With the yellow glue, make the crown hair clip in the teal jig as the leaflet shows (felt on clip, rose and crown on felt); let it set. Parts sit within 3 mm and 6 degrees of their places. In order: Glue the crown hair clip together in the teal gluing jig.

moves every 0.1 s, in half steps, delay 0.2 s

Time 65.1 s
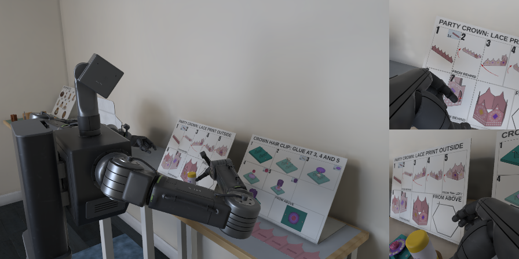C514 R511625559440560554566498575071t513498605i518581606m503581606r490581603l477579590e525604442 L448618628573559466458500409021t512484605i513438606m505464562r492466555l482467550e338577593

R590558431502526502500
R590556431502526502500
R582552435500526502500
R559550460500522502500
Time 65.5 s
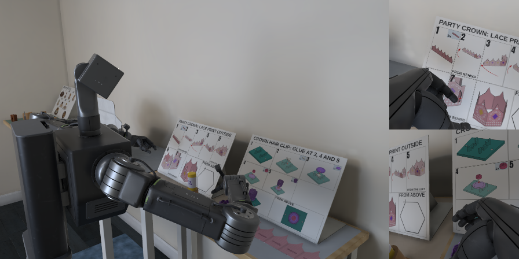C514 R527635547448558563577499564071t513498605i518581606m503581606r490581603l477579590e521606430 L448618628573559466458501409021t512484605i513438606m505464562r492466555l482467550e338577593

R532546485500516502500
R512534500500510500500
hold
R500506500500502500500
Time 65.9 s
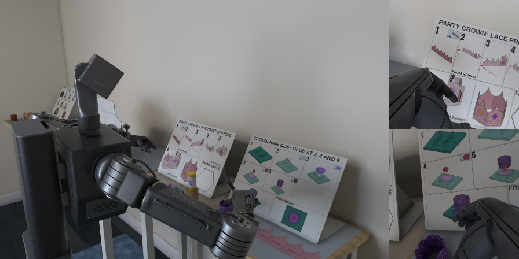C514 R535643542455557568583500555071t513498605i518581606m503581606r490582603l477579590e519609427 L448618628573559466458501409021t512484605i513438606m505464562r492466555l482467550e338577593

hold
hold
R490510510
R483520523
R477528531
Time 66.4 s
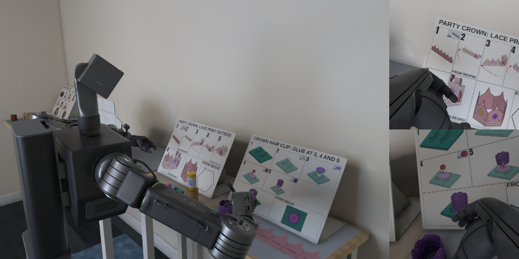C514 R535643543455557569584500555071t513498605i518581606m503581606r490582603l477579590e519610428 L448618628573559466458501409021t512484605i513438606m505464562r492466555l482467550e338577593

R475528535e497526532
R477528533
R479526529
R481524525
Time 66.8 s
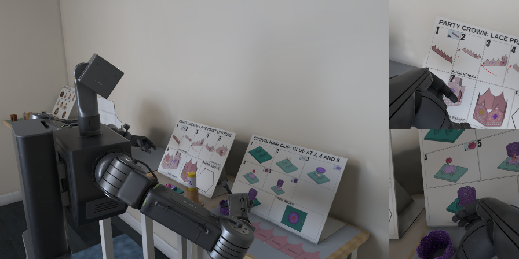C514 R532648548455557569584500555071t513498605i518581606m503581606r490582603l477579590e518615433 L448618628573559466458501409021t512484605i513438606m505464562r492466555l482467550e338577593

R483520521
R490512512
hold
hold
